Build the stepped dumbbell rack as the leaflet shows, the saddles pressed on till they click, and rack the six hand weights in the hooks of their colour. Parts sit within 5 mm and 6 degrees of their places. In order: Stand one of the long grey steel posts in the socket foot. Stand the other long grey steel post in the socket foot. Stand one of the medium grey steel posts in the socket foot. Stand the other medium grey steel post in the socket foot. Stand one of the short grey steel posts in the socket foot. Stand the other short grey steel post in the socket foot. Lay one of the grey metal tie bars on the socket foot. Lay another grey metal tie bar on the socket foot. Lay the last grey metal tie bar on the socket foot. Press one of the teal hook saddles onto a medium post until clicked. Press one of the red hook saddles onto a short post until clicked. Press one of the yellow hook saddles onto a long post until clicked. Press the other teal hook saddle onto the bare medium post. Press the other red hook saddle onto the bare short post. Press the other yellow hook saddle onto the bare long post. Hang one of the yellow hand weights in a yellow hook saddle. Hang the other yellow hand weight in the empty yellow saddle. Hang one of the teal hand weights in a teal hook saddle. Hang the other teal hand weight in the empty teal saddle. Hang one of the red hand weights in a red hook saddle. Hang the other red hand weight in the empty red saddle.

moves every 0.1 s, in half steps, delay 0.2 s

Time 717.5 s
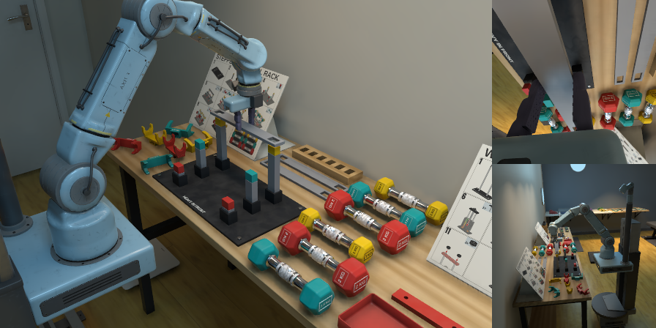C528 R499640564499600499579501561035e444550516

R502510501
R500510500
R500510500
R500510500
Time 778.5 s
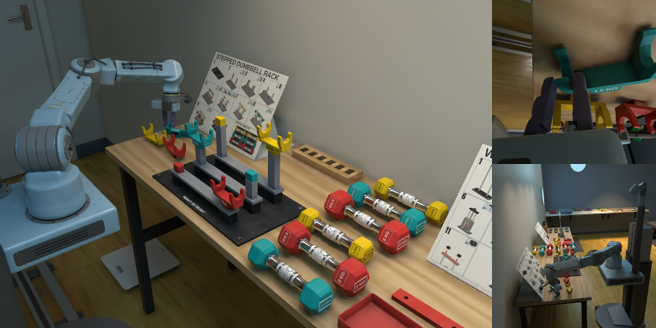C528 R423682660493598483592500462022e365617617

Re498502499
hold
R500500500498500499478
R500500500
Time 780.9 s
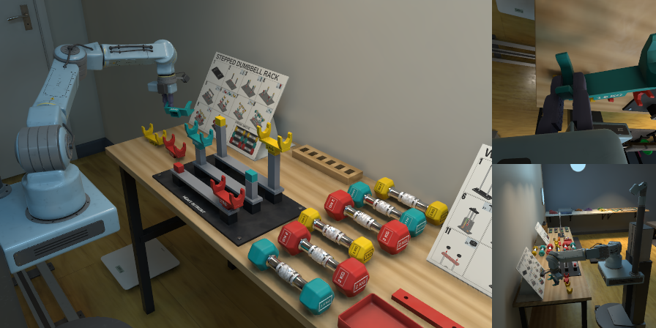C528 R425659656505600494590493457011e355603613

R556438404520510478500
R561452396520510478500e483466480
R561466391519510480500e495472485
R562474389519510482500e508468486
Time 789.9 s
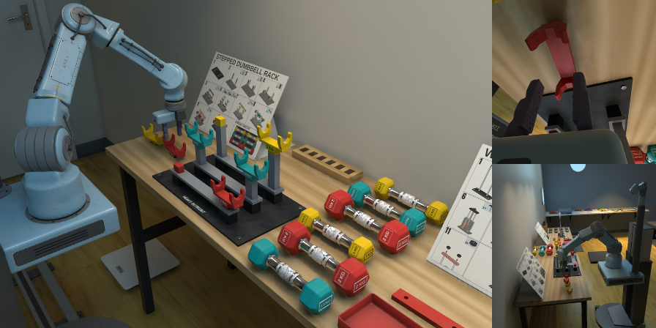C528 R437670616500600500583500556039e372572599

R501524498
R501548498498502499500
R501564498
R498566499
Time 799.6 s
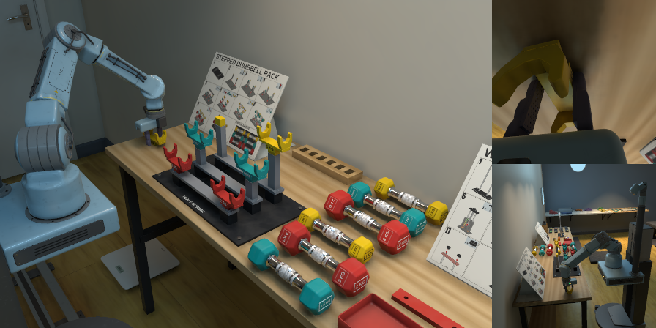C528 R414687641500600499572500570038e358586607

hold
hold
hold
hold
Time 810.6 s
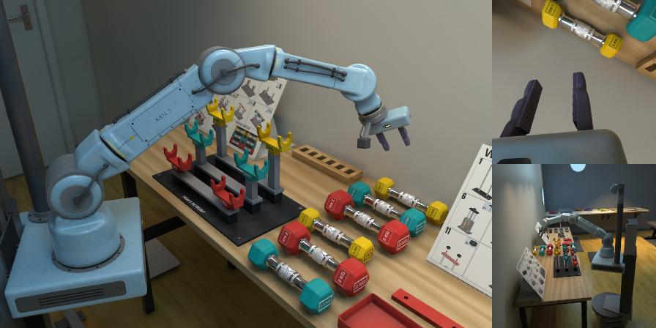C528 R588638517549587505416546530041e484578500

R523572512468452484500
R518582510466450483500
R512584507468452484500
R507578503471460486500
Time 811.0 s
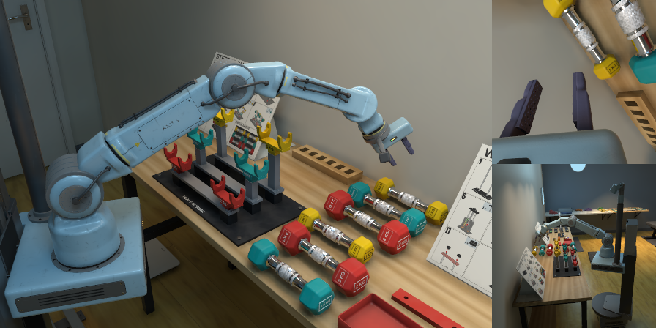C528 R594651520557582506419557485041e489586500

R504564502479470489500
R500534500488484493500
R501512498
hold
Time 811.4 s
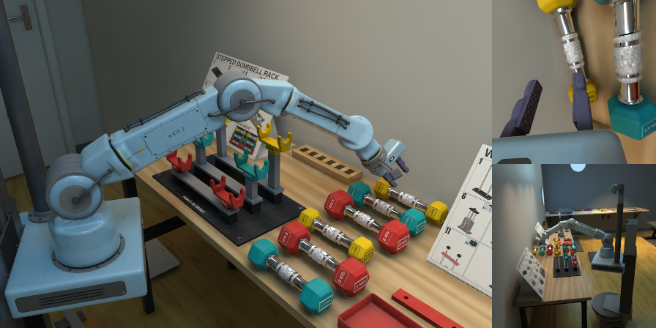C528 R596667522563578507435557450041e492593500

R500500500
R502504501
R510518502
R518534503
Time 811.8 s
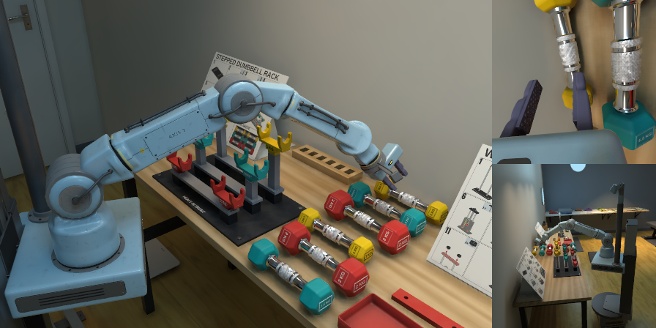C528 R596669521564577507437557448041e492594500

R524546504
R527546507
R532546507
R534544506
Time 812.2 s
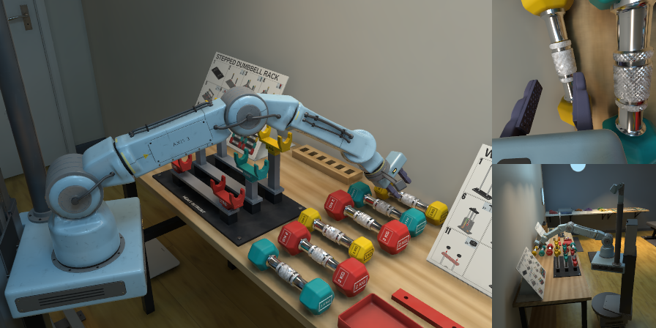C528 R600677522563577507436557448041e495602500

R531534504
R521518502
R511508500
hold
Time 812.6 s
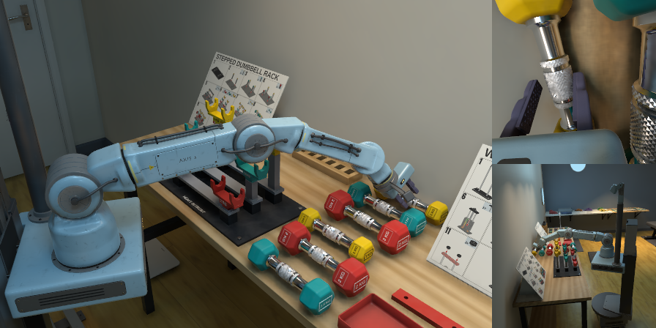C528 R607685523563577507436557448041e499619499

hold
R500498500500502500460
hold
hold
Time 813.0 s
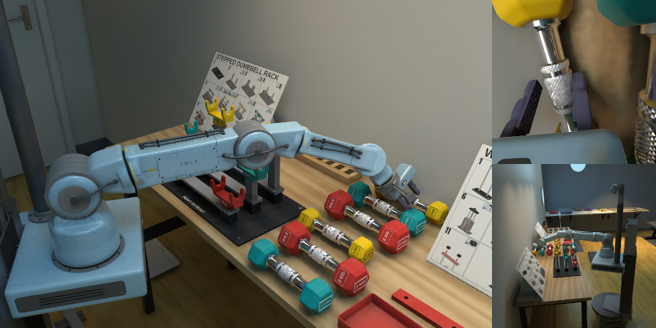C528 R608685523563577507436557448041e500623499

hold
hold
hold
hold
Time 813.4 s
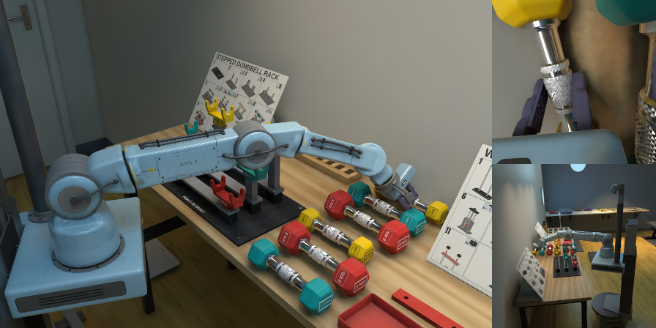C528 R608685523563577506436557448031e500623499

hold
R499472502
R494446504
R477426514
R454428522
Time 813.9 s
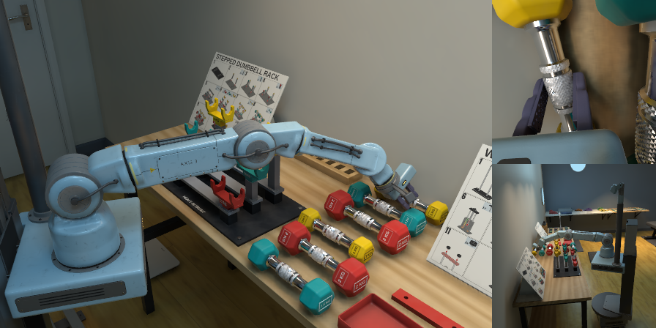C528 R608685523563578506435556448030e500622499

R438438528
R423438533e448386541
R415442538e439396546
R411444541e433406546
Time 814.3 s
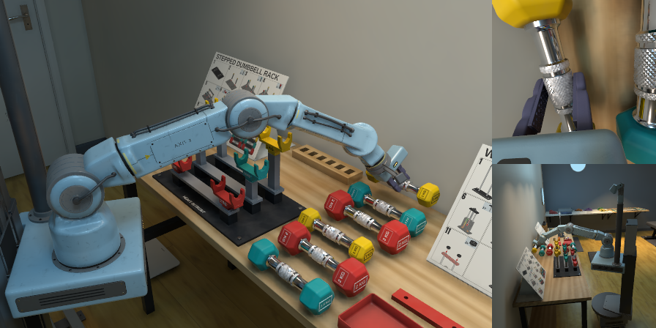C528 R599672528563577506436556448030e494601503

R412448539
R412450539
R409450542
R409452540
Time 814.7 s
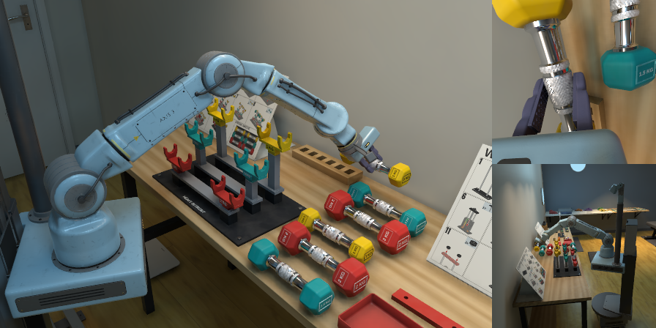C528 R581661536563577506436557448030e480581513

R409450540
R409450540
R411452541
R409452542
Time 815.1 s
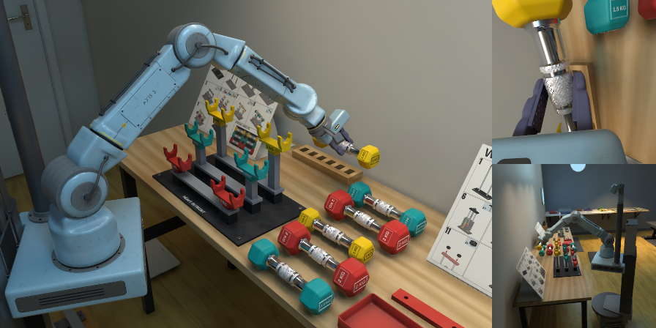C528 R562651545563577506436557448030e463568520

R409452540
R409452540
R411452541
R411452541
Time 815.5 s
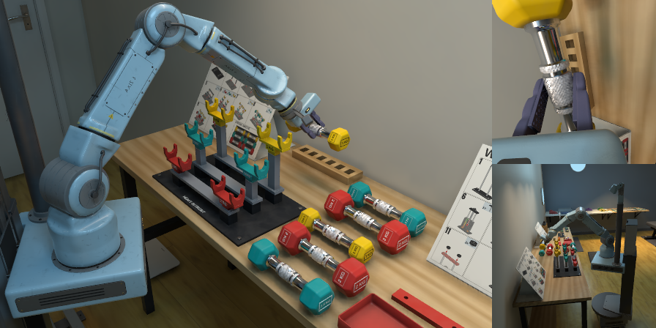C528 R543642553563577506436557448030e445558526

R409450540500502500500
R409450540e415478506
R411454541e419482503
R410452543e421484497
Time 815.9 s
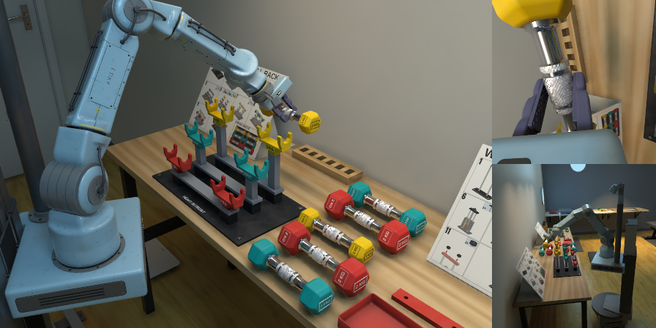C528 R523632562563577505435557449030e427552528

R409450542e425484492
R409454540e430486490
R409460542e435490490
R405466545e434496492
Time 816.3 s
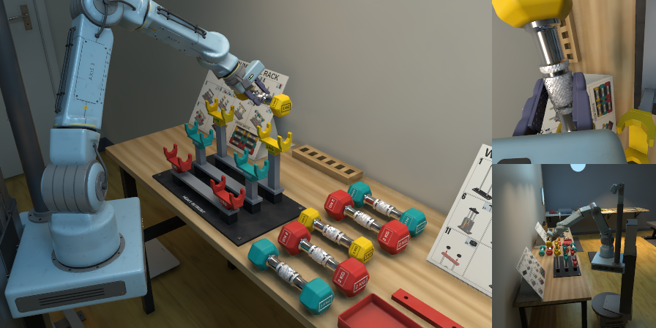C528 R504623571563577505435557449030e410548527

R409484542e439504500
R414514540500500500500
R427536534
R454550522
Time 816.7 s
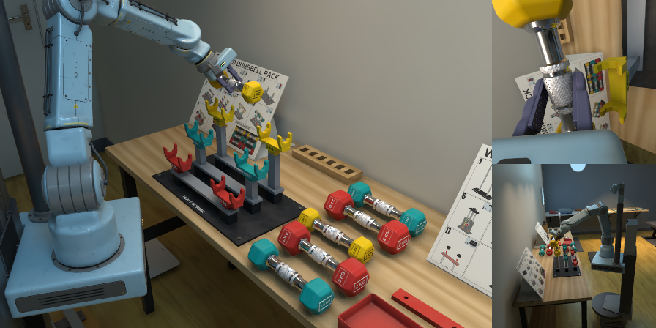C528 R484617580563577505435557449030e397547525

R482544507
R496524500
hold
hold
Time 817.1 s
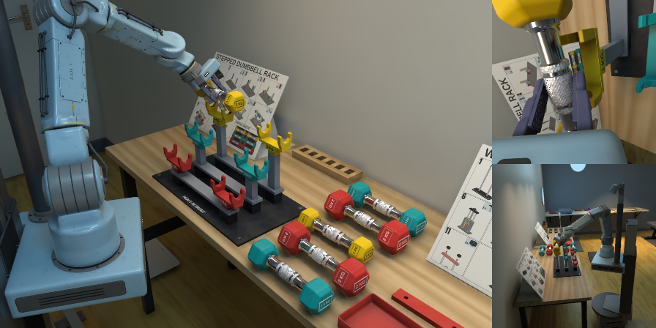C528 R474627585563578505435556449030e390551530

hold
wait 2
R498492499
R498492499502500496500
hold
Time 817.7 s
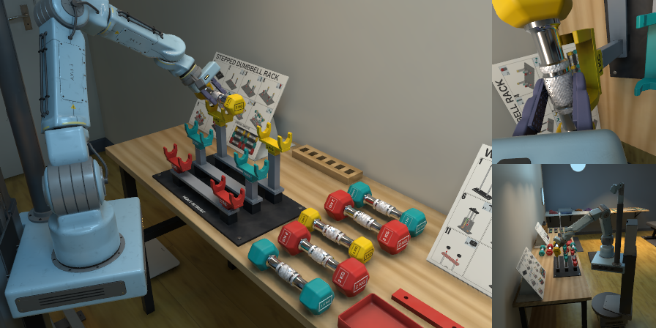C528 R474628585563577505435556449030e390551531

hold
hold
R501508498
R503522497
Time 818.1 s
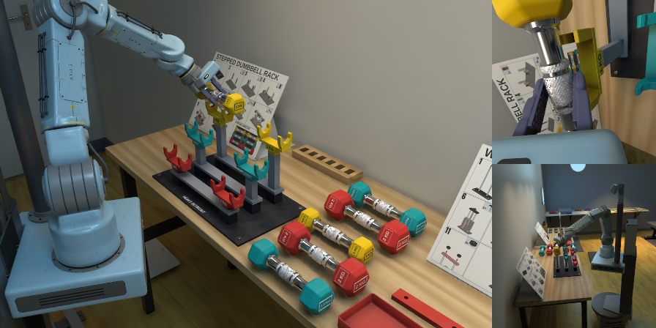C528 R474628585564577505436557449030e389551531

R503530497501502498500
R501528498
R498520499
R498510499
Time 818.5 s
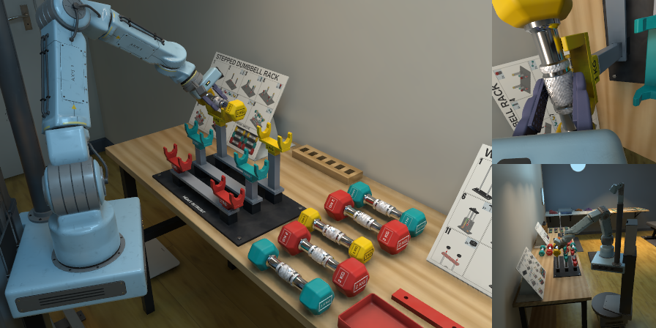C528 R475634584564577505435557450030e390553533

R498502499
hold
hold
R499504497499500502510
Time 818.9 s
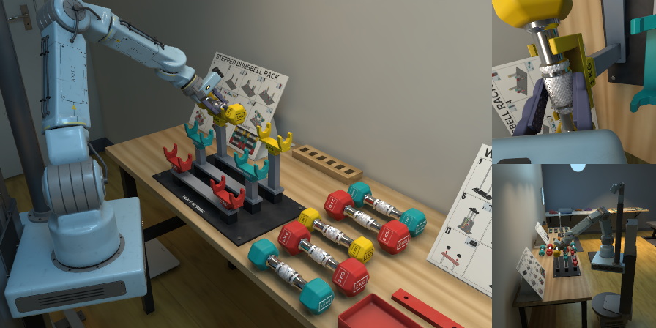C528 R475636584565576505436558450030e389555535

R499504497500500500500
hold
hold
hold
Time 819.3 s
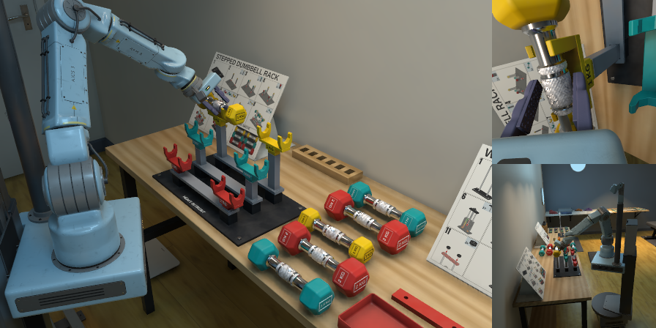C528 R475637584565576505436558450041e389555535

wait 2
R481478499
R462454493499500502500
R452432469500498506500e479454432
R459428444497498512500
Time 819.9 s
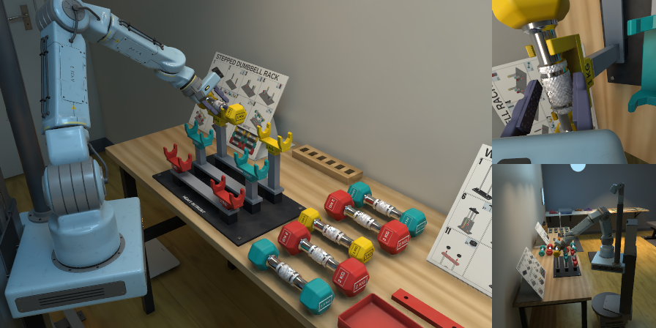C528 R473635584565576505436558450041e388554534

R487450412495498517500
R522480390495496522500
R550506386496496520500
R559520390495498517500
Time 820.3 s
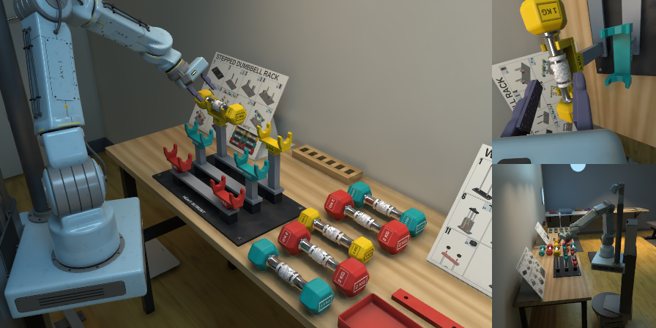C528 R465622573558581505432552448041e387542516

R565528397495498517500e561484463
R570532399497496516500e553492481
R572534402497496516500e546500498
R571534404496498516500e550506510
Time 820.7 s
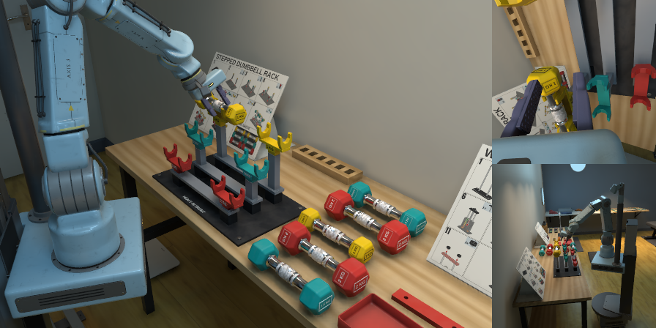C528 R478625549546589503427540445041e402535502

R566528415496498514500e552508511
R557524426498496510500e554506501
R555522432498496510500e558506496
R553522436498498510500
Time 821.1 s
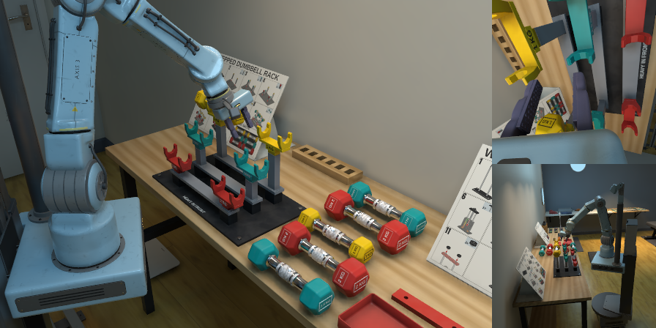C528 R492632529535594502424530443041e413536503

R555522436498498510500
R559524432497498512500
R565526428499498513500
R571528424499496513500
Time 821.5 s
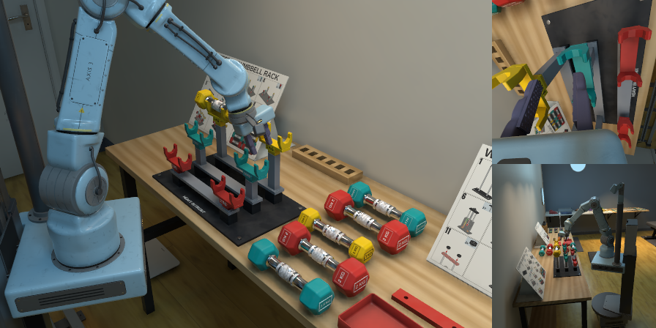C528 R504638514527596502423523441041e426538502

R579532420498496514500e594538494
R585540421497496516500e604550496
R586552430498496514500
R587562439498498514500
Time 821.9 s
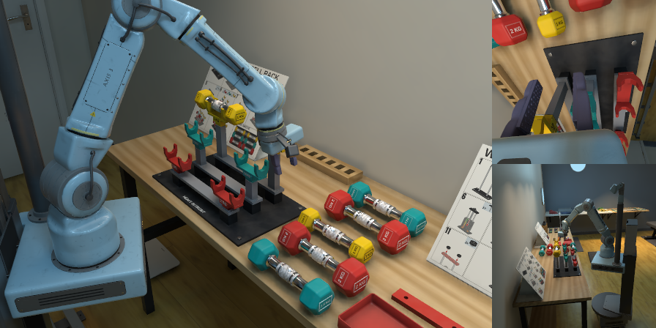C528 R519644497517599501422514438041e445544501

R582576459498498514500e607576471
R577586478497496512500e599578461
R560576492499498508500e574568468
R541558506
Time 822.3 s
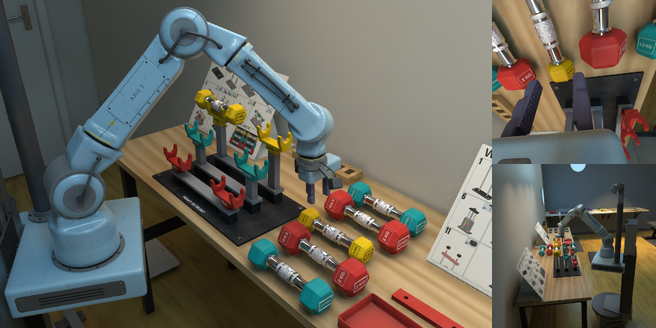C528 R538658485505600500423503436041e469559497

R520530510500500500500
R507510505
hold
R499498502500500500500
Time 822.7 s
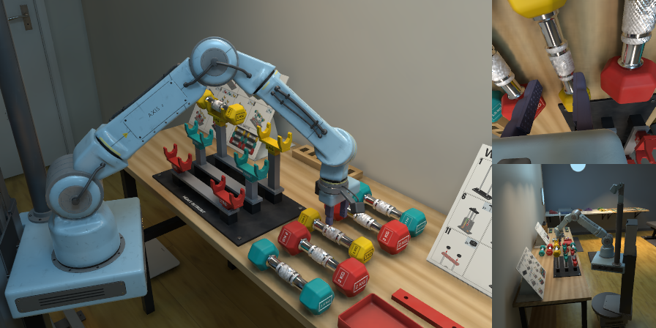C528 R547671484500600499423500436041e481571493

hold
hold
R498522499
R498542499499500502500
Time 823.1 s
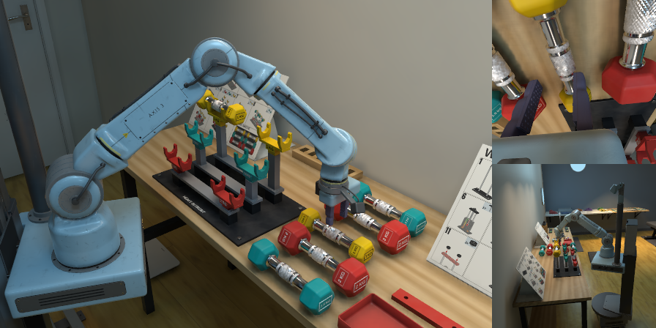C528 R547670484500600499423500436041e481571493

R500556500
R499554502
R502542501
R504528502
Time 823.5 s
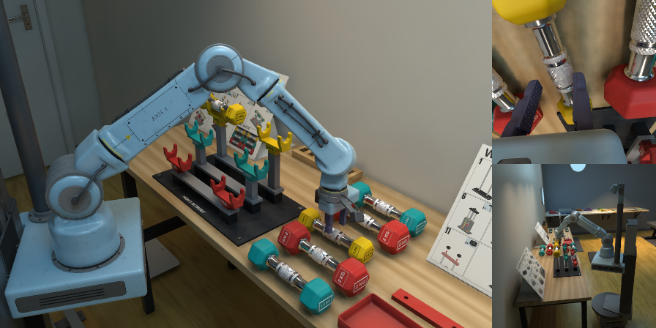C528 R547678484499600499423499436041e484575493

R502514501
hold
hold
R500498500500500500460
